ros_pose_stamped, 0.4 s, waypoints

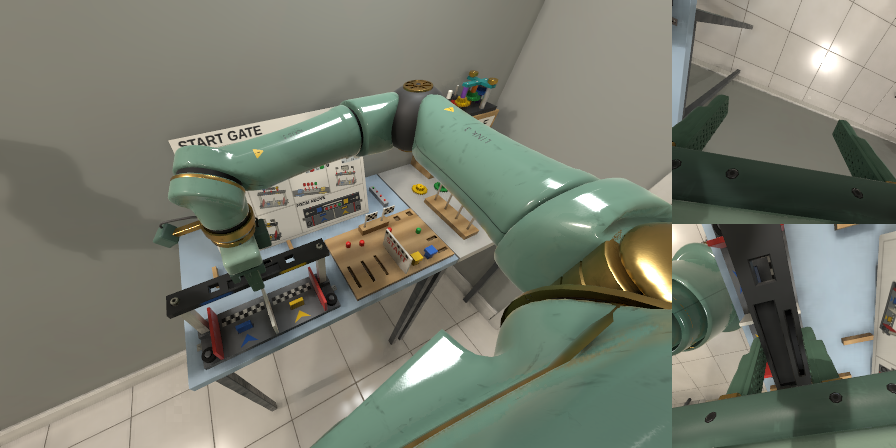R 428 -60 141, 0 0 -100, 99 -17 0, 37. L 474 338 249, 0 0 -100, 0 100 0, 110. Base. Camera 155 -46 532, 54 -39 -74, -58 -81 0
right_pose: {position: {x: 0.4283, y: -0.0600, z: 0.1409}, orientation: {x: 0.764, y: 0.645, z: 0.001, w: 0.001}}
right_gripper: {position: 0.0370}
left_pose: {position: {x: 0.4745, y: 0.3380, z: 0.2492}, orientation: {x: 0.000, y: -1.000, z: 0.000, w: 0.000}}
left_gripper: {position: 0.1100}
base: {forward: 0.0000, left: 0.0000, turn_left: 0.000}

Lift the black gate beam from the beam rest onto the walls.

right_pose: {position: {x: 0.4279, y: -0.0603, z: 0.1397}, orientation: {x: 0.765, y: 0.644, z: -0.001, w: -0.002}}
right_gripper: {position: 0.0520}
left_pose: {position: {x: 0.4749, y: 0.3379, z: 0.2499}, orientation: {x: 0.000, y: -1.000, z: 0.000, w: 0.000}}
base: {forward: 0.0003, left: 0.0000, turn_left: 0.000}
